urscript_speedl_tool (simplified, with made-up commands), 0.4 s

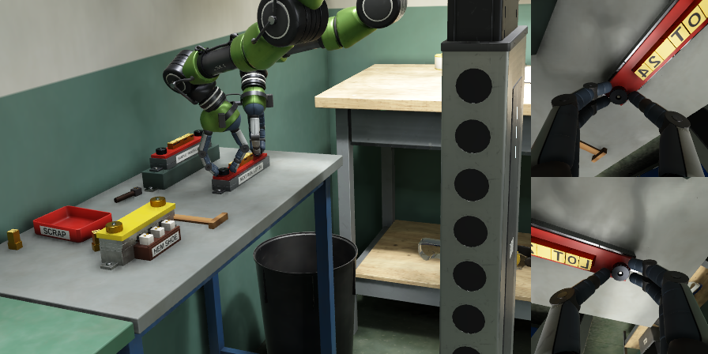R -49 468 1751, -1 100 1, 3 -1 100, 25, tips 0 -22 145, 12 20 147, -12 21 147. L -124 468 1595, -1 100 0, 99 1 16, 24, tips 0 21 145, 12 -19 146, -12 -21 146. Base. Camera 519, -2 30 95, 100 6 0

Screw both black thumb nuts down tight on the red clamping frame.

right: speedl(in_tool([-0.004, 0.001, -0.001, 0.00, 0.01, -1.60]), a=5)
right: rq_move(218)
right: set_thumb([0.000, 0.009, 0.000])
right: set_index([0.000, -0.006, 0.000])
right: set_middle([0.000, -0.009, 0.000])
left: speedl(in_tool([0.003, 0.000, 0.000, 0.00, 0.01, -1.54]), a=5)
left: rq_move(221)
left: set_thumb([0.000, -0.011, 0.002])
left: set_index([0.000, 0.014, 0.000])
left: set_middle([0.000, 0.004, 0.000])
set_base([0.000, 0.000, 0.000])
